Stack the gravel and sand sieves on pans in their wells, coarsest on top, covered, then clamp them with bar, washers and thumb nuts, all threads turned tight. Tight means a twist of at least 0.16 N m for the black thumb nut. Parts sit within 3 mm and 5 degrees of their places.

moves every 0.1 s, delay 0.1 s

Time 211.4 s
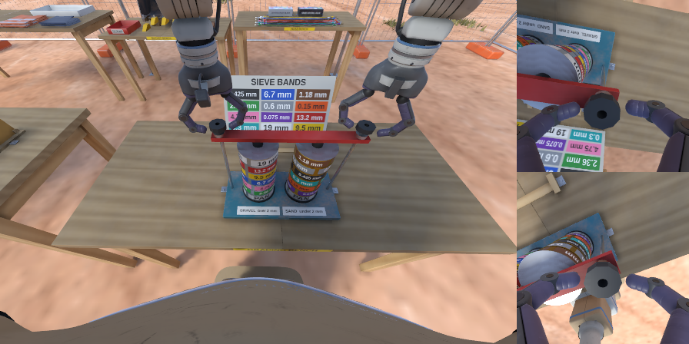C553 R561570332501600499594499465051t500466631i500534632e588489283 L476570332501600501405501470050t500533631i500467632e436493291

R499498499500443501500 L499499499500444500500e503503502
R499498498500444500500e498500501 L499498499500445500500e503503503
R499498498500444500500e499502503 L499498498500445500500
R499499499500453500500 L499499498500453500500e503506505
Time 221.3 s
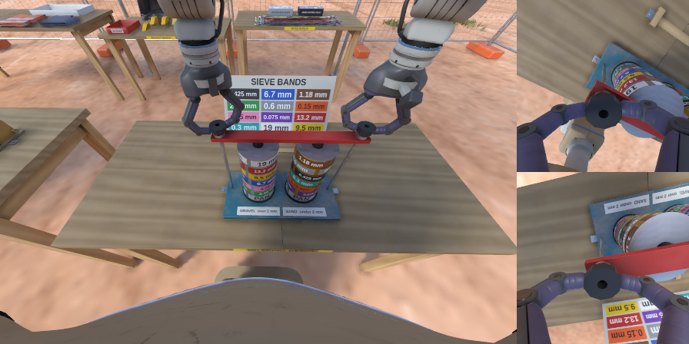C553 R561571332499600500405499532032t500475630i500524630e591492284 L476571332499600498590501543032t500525630i500477630e441487285

R499498497500551499500e497502502 L500499496500552499500e501505505
R499498497500551500500 L500499496500552500500e501504504
R499498497501551500500e498503503 L499499496500552500500e502503503
R499499497501549500500e498503503 L499499496500551500500e501503502
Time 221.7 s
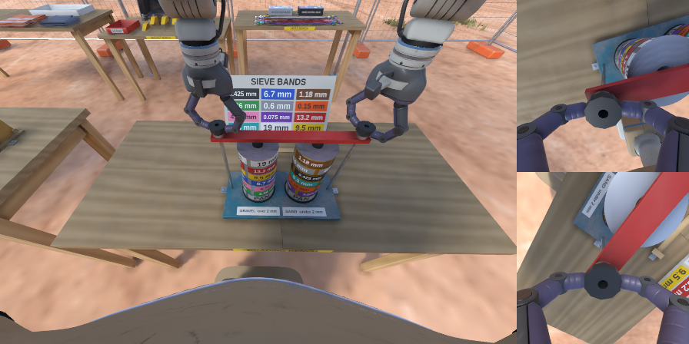C553 R561571331500600500453500588032t500475630i500524630e591492284 L476571332499600499595501468032t500525630i500476631e441487284

R498498497500545500500 L499499496500546499500e501501501
R498498497500536500500 L499499496500537499500e502500500
R498499497500521500500 L498499496500522500500e502501501
hold
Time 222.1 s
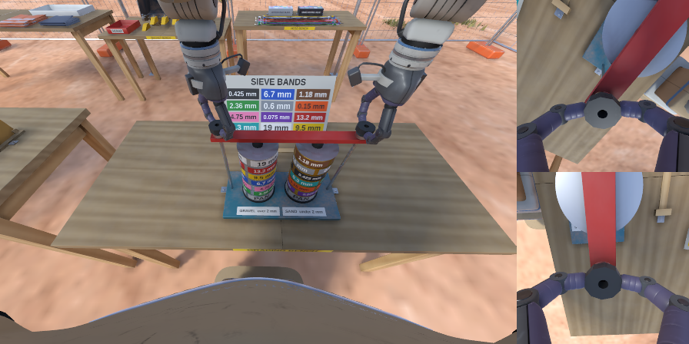C553 R561571331500600501515499599032t500476630i500524630e591492285 L476571332499600500555501417032t500524630i500476631e441486283

R498498498
hold
Rt500505498i500490496 Lt500495498i500510496
R498498498500498500500t500502499i500496499 L498499497500498500500t500498499i500504499
R498498498500495500500t500499500i500501500 L498499497500495500500t500501500i500499500
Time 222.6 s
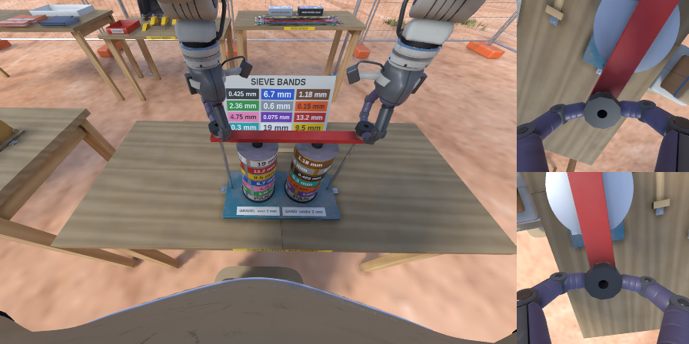C553 R561571331500600501522499598032t500476630i500525630e591493285 L476571332498600501549501413032t500524630i500475631e441486283

R498498498500487500500t500497500i500503500 L498499497500485500500t500503500i500497500
R499499498500476500500t500495500i500504500 L498499498500474499500t500506500i500496500
R499499499500464500500t500492501i500507501 L499499499500462499500t500508502i500493501
R499499499500455500500i500507501e495496498 L499499499500452500500
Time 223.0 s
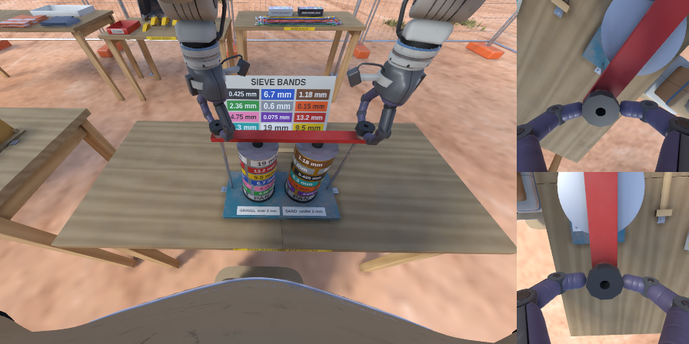C553 R561571332500600500504500600039t500473630i500528631e591492285 L476571332499600500565501424039t500527630i500472631e441487285

R499498499500451500500i500504501 L499499499500447501500i500497501
R499498499500450500500i500501500 L499498499500447500500
R499499499500450500500i500499500 L500499499500448500500
R499498499500450500500 L499499499500448500500
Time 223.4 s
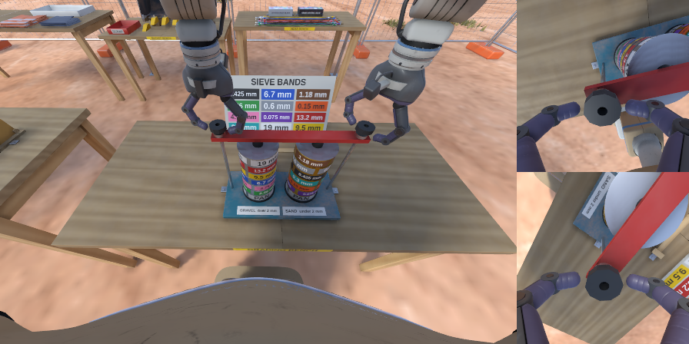C553 R561571332500600500439500579051t500467631i500534632e590490283 L476571332499600499599501488050t500533632i500467632e440490288

R500498499500449500500e501504504 L499499499500447501500
R500498499500449500500 L499499498500447501500e500508507
R500499499500451500500e500505505 L500499499500448500500e500504503
R499498498500450500500 L499499498500447500500e499503502
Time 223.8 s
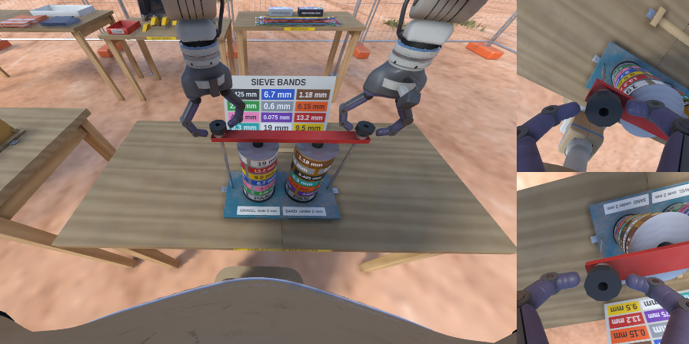C553 R561571332499600500402499517050t500467631i500533632e590489283 L476571333499600499580501560050t500533632i500467632e439493291

R499498498500449500500e499505504 L499498498500446500500e499504503
R499498499500450500500 L499498499500448500500e499504503
R499499499500450500500e499504505 L499499499500447500500e499503502
R499498499500449500500 L499499499500446500500
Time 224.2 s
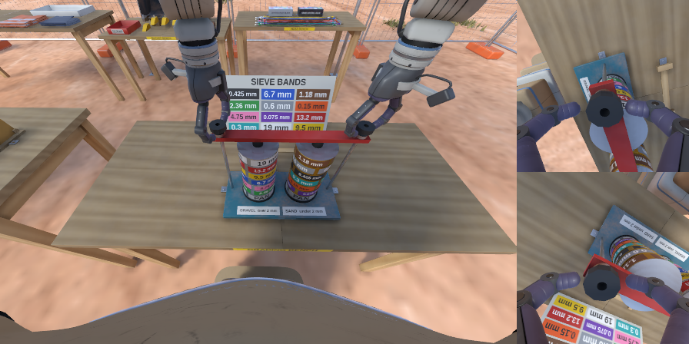C553 R561571332499600500415499447050t500467631i500533632e589489283 L476571332501600499516501599050t500533632i500467632e438493291

R499499499500449500500e499504505 L499498498500446500500e499504504
R499498499500450500500 L499499498500448500500e500502502
R499498498500450500500e499504504 L499498499500448500500e501501501
R499498498500449500500 L499499499500447500500e501502502
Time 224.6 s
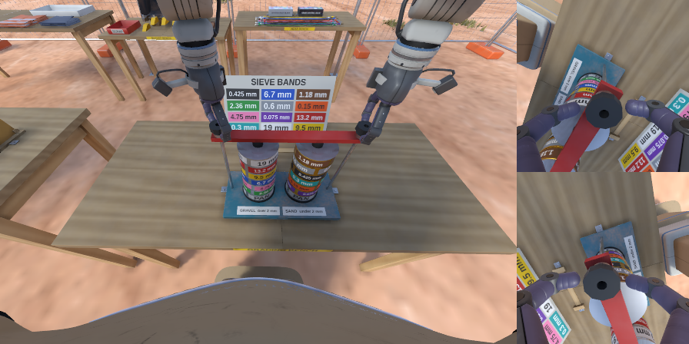C553 R561571332500600499472499404050t500467631i500533632e589489283 L476571332501600500442501581050t500533632i500467632e437493291

R499499499500450500500e499504504 L499499498500446500500e501503502
R499498499500450500500 L499499498500446500500e501502502
R500499499500450500500e499504504 L499498499500447500500
R500498499500450500500 L499498499500448500500e502504503
